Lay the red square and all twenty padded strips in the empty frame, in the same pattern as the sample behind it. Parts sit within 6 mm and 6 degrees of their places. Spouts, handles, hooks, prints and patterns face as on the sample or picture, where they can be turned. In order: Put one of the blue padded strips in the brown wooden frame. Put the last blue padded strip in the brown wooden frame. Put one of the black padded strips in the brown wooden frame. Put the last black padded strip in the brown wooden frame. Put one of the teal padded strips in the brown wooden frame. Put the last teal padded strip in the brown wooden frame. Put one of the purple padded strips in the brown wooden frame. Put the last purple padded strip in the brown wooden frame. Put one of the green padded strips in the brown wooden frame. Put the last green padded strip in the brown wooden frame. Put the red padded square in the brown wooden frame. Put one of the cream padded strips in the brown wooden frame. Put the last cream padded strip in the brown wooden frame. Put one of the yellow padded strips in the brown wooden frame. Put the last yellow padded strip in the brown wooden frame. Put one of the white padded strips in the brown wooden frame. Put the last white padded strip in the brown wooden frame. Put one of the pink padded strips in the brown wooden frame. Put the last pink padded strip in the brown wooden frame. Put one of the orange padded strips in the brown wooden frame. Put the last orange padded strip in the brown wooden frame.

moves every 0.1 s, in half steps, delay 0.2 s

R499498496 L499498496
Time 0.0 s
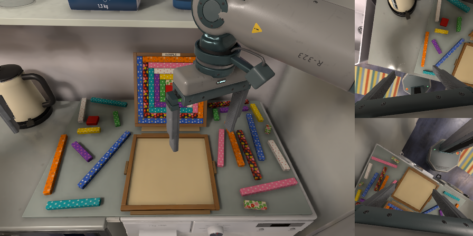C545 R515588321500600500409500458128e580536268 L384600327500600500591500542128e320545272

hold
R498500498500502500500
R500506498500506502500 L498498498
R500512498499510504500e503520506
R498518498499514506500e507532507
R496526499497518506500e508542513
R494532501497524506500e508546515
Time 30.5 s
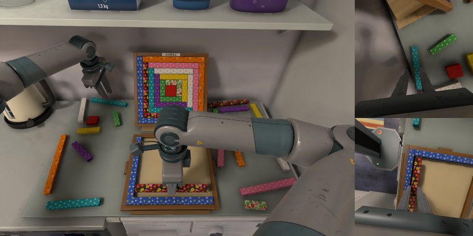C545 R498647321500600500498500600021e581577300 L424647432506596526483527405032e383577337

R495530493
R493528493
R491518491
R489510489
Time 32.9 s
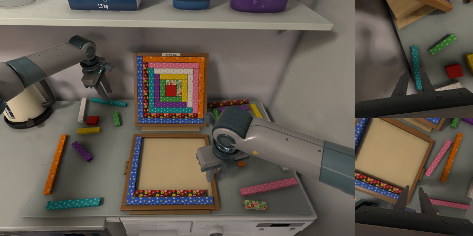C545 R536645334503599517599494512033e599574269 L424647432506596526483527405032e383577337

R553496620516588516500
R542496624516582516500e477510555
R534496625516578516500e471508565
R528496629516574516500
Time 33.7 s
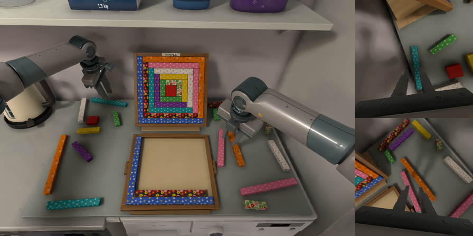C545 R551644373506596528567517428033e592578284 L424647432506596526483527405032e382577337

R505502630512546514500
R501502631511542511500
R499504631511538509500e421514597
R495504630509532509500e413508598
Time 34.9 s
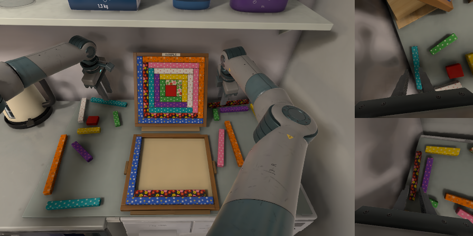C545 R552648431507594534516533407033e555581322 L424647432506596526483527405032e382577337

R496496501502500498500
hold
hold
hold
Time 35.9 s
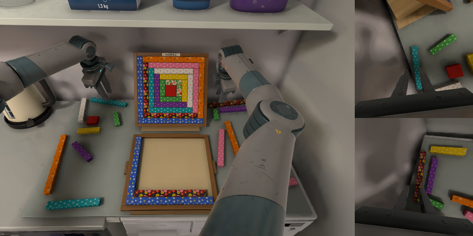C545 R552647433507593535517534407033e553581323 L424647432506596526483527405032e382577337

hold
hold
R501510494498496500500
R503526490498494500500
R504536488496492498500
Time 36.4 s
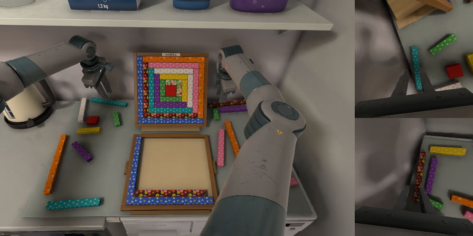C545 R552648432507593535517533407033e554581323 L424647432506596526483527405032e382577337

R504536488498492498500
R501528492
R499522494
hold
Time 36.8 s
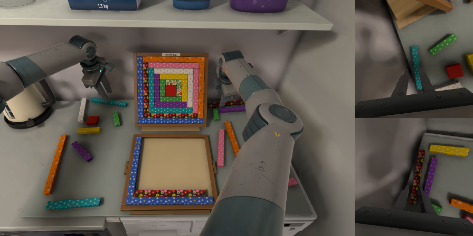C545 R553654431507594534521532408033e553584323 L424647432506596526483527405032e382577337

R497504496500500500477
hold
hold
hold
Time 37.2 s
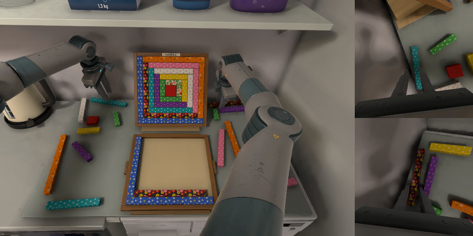C545 R553655431507594534522532408022e553585323 L424647432506596526483527405032e382577337

R499496496
R499486496
R499474494
R498458488500498500500
R495450473500492500500
R494452441500482500500
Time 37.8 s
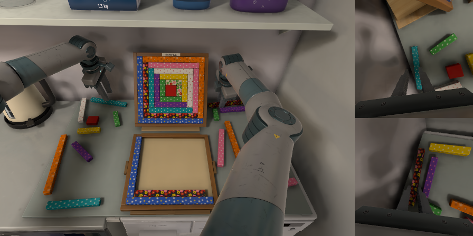C545 R553654431507594534522532408022e554584322 L424647432506596526483527405032e382577337

R492460404500472500500
R487470369500462500500
R480476344500456502500
R469482331498450502500
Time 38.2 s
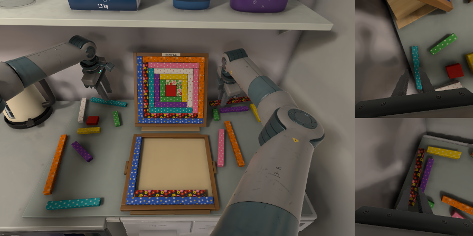C545 R552647422504594535531532410022e569582312 L424647432506596526483527405032e382577337

R460486325498448502500
R448490326498446502500e584488384
R437492329498446502500e571486390
R425496333498446502500e554486406
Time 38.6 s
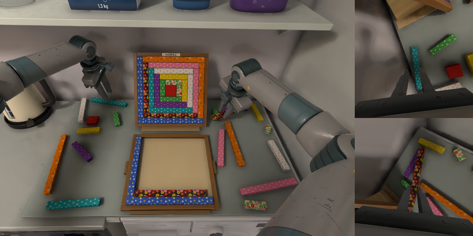C545 R549644396495594535553532422022e587581291 L424647432506596526483527405032e382577337

R412498337496448501500e543492419
R397498347498448502500e528494441
R381498360498448502500e517496464
R367500374498446500500
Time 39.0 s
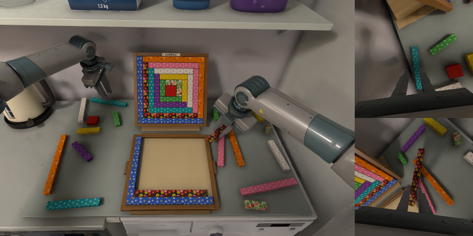C545 R538644370485594532573532440022e596579277 L424647431506596526483527405032e383577337

R355502388498446500500
R345504405498446500500
R335506420498446502500
R329508435498446502500e445528598
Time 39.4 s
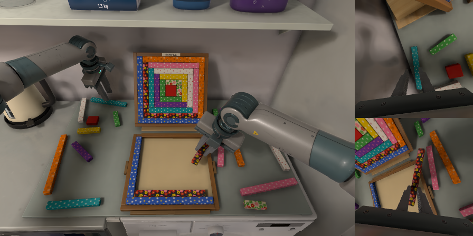C545 R518644350478594526587531463022e596580277 L424647431506596526483527405032e383577337

R327508449500448502500e429530612
R337508463500452502500e419530615
R356508475500458502500e416528606
R393506484500468500500
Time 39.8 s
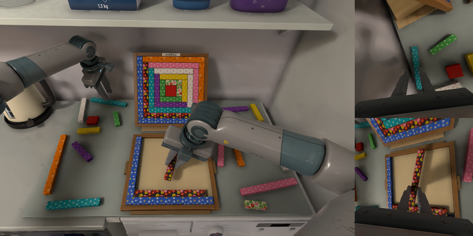C545 R491646340471594518594531489022e585585293 L424647432506596526483527405032e383577337

R431504491500480500500
R462500495
hold
hold
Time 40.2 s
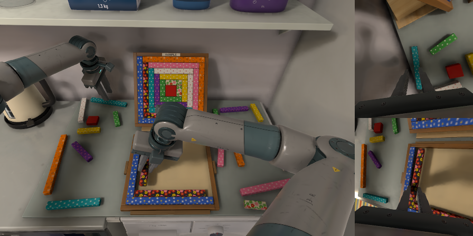C545 R475647337468594512595531505022e576587303 L424647432506596526483527405032e383577337

hold
hold
hold
hold
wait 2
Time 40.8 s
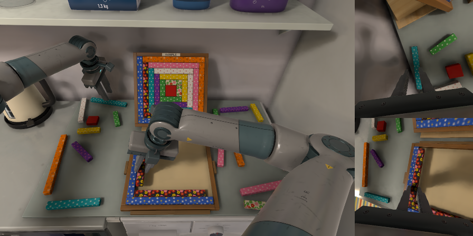C545 R473647337468594512595532506022e576587304 L424647432506596526483527405032e383577337

hold
hold
R498498500
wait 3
R498514502 L495512493
R498528502 L493526491498502502500
R496534501 L493538491
R494528497502500500500 L495538493
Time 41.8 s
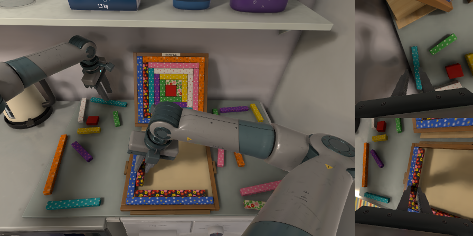C545 R473648338468594512595532506022e576589304 L424648431506596526483527405032e383578337

R491518493 L495530493500502500500
R489510489 L495522493
R489504489
R493500493500498500510 L497504496500500500477
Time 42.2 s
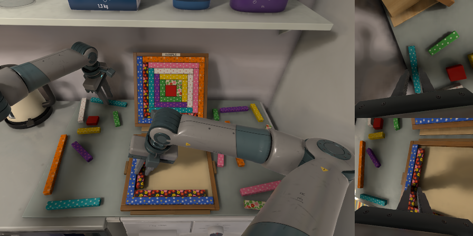C545 R473653337468594512595532506022e575591304 L423654431505597525481525405032e384581336

R497500496500498500507
hold
hold
R498496500 L499496496
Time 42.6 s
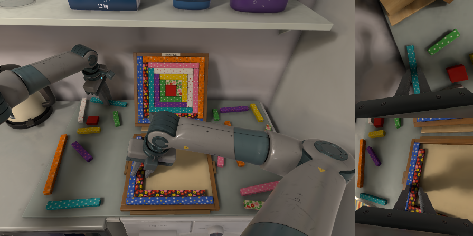C545 R472653336468594512595532507029e575592304 L423655431505597525481525405021e385582336

R498482498 L499486494
R500468498500502500500 L499472494
R508456497500504500500 L498458484
R522456499500508500504 L498452471
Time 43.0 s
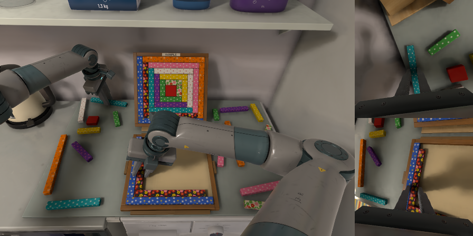C545 R472652337467594512595532507029e575591304 L423654431505597525481525405021e384581336

R548464500498516500500 L499458445500498500500
R570472503498524500500e549472450 L500466423e405486498
R590480506498530500500e559472433 L500474405498496498500e400488495
R611484512498536502500e565472418 L503480383498496498500e401488489
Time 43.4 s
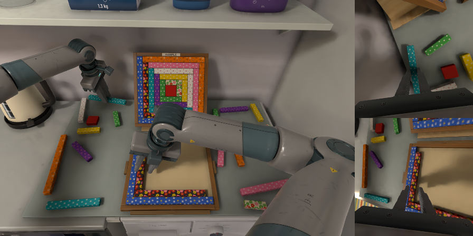C545 R477646337468594514595532502033e577588302 L424648426505597525482526405021e377579337

R631488519496542501500e569476402 L508484362498494498500
R649490531496548501500e566470398 L512488342498494500500
R664492545496554499500 L518490327498492500500
R669494562496556499500 L527492320496492499500
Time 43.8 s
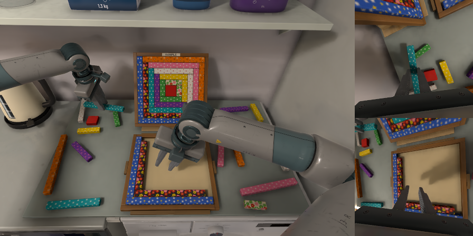C545 R498644340471594519592533479033e591582285 L425645405504596527485527405021e355576334

R669496578496558499500 L536494317496492499500
R663498596494560499500 L548496319496492499500
R651500614494560499500 L560498320496492501500e522506505
R636500633494560497500 L573500326498492502500e553508513
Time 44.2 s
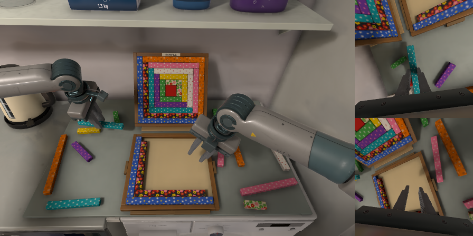C545 R521643350476594524583532454033e597579275 L430644381504596526489527404021e348576332

R618502646494560497500 L586502332498492502500e580506518
R599506658495560495500 L601504344498492500500
R579506670495562495500 L617502356498492500500
R560508673495560495500e412510636 L632504372498492500500
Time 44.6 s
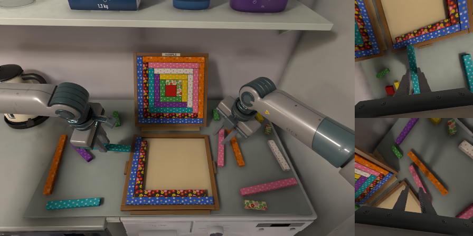C545 R545644375486595526560529425033e593580281 L444644351502596526493526404021e358578334

R544508673497558496500e394506646 L641506391498492500500
R529510663497554496500e380500646 L648506412
R517508647497548494500 L656506431500494500500
R506506624497542494500 L658508448500494498500
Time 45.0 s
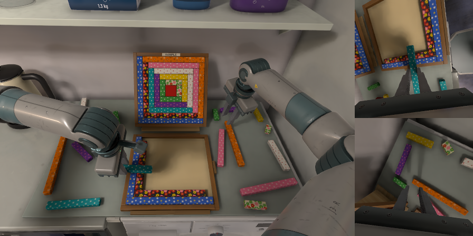C545 R553646399494597525537526411033e583581297 L463645335501597526497526403021e377580336

R501504589499530494500 L650508463500494498500
R497500554501518496500 L630508477500494498500
L592504488
L557502493
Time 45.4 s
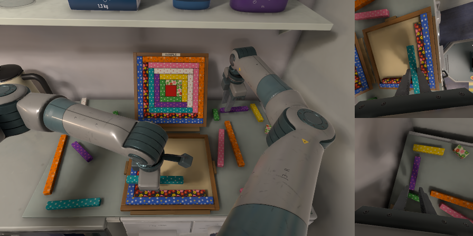C545 R555648419502597523516523404033e561580318 L491647327499597525501525403021e409582332

R494496501500502498500
hold
hold
hold
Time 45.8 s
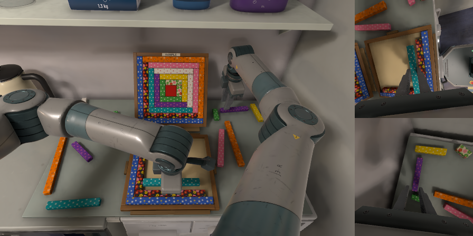C545 R555647421503597523514523404033e560580319 L498647326500597525502525403021e416582330

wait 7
L498498500
L498498502
hold
hold
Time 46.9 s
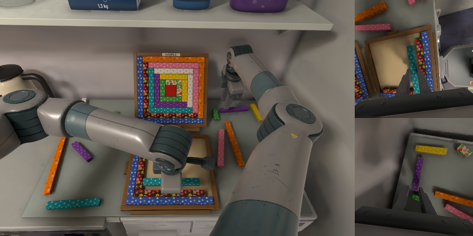C545 R555648421503597523514523404033e559580319 L498647326500597525502525403021e416582330

hold
L498510498
L498520498
L497522496
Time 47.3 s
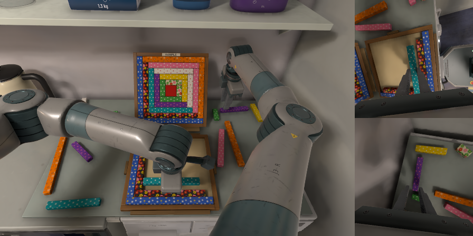C545 R555648421503597523514523404033e559580319 L498648327500597525502525403021e416582330

L495514493
L491506491
L489502489
hold
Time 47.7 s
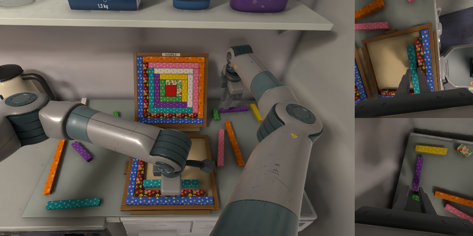C545 R555648421503597523514523404033e559580319 L498651326500597525502525403021e415584329

L493500493502500500510
L497500496502500500508
hold
hold
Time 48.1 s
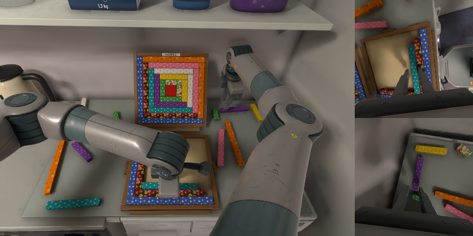C545 R555647421503597523514523404033e559580319 L497651325500597526502526403029e415585330

L498498498
L498488498
L496478498
L486470496498498500500
L471468492496498499504
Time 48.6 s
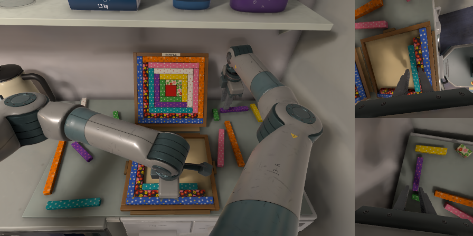C545 R555648421503597523514523404033e559580319 L497650325500597526502526403029e415584330

L431470487492498499500
L392472480488498498500e401496530
L354478475486496498500e367500533
L328484470484494500500
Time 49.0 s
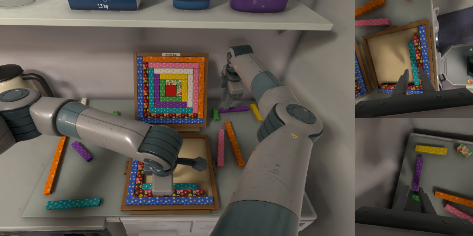C545 R555648421503597523514523404033e559580320 L489645324500597523503523403033e407583332

L317492468482494500500
L313500466480494501500
L313508466478494501500
L315512464480496501500
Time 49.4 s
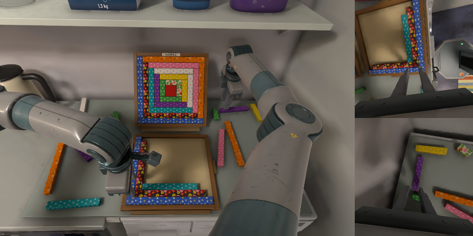C545 R555647421503597523514523404033e559580319 L462644319501599514506514401033e381584336

L331516468482496502500
L353516471484496502500
L394514478488496502500
L433510485
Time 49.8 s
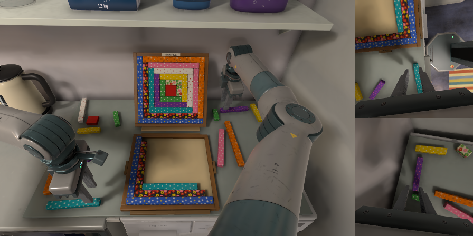C545 R555647421503597523514523404033e559580319 L435646314501600504508504400033e353588332

L467504492496500501500
hold
hold
hold
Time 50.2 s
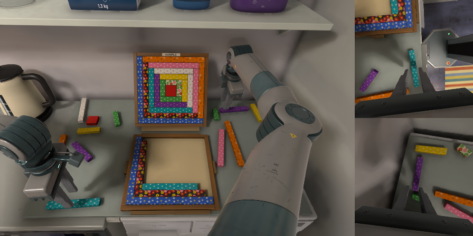C545 R555648421503597523514523404033e559580319 L426647312500600501509500400033e344589329

hold
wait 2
L496512498
L496526498
L496536498
